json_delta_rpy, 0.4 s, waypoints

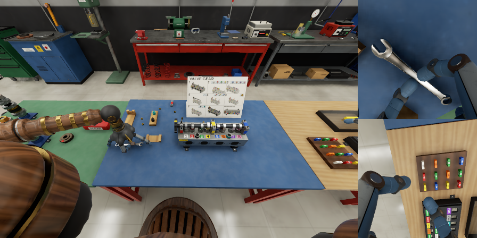R 500 -795 257, 0 0 -100, 74 -67 0, 39, tips 0 -29 179, 145 0 158, 0 29 178, -140 0 163. L 432 386 16, 0 0 -100, -98 -20 0, 7, tips 0 13 162, 130 0 170, 0 -14 162, -130 0 170. Base. Head 10 48. Camera 111 13 690, 65 12 -75, 18 -98 0

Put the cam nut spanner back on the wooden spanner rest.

{"right": {"position": {"x": -0.1, "y": -0.3, "z": -0.1}, "rotation": {"roll": 0.2, "pitch": 0.0, "yaw": 0.4}, "thumb": {"thumb_x": 0.0, "thumb_y": 0.1, "thumb_z": 0.0}, "index": {"index_x": -0.2, "index_y": 0.0, "index_z": 0.2}, "middle": {"middle_x": 0.0, "middle_y": -0.4, "middle_z": -0.1}, "ring": {"ring_x": -5.6, "ring_y": 0.0, "ring_z": -5.6}}, "left": {"position": {"x": 0.0, "y": 0.0, "z": 16.0}, "rotation": {"roll": 0.3, "pitch": 0.4, "yaw": 0.0}, "grip": 0.00, "thumb": {"thumb_x": 0.0, "thumb_y": -2.0, "thumb_z": -1.3}, "index": {"index_x": -0.5, "index_y": 0.0, "index_z": 0.3}, "middle": {"middle_x": 0.1, "middle_y": 3.5, "middle_z": -2.6}, "ring": {"ring_x": -0.3, "ring_y": 0.0, "ring_z": 0.0}}, "base": {"forward": -0.3, "left": 0.0, "turn_left": 0.0}}
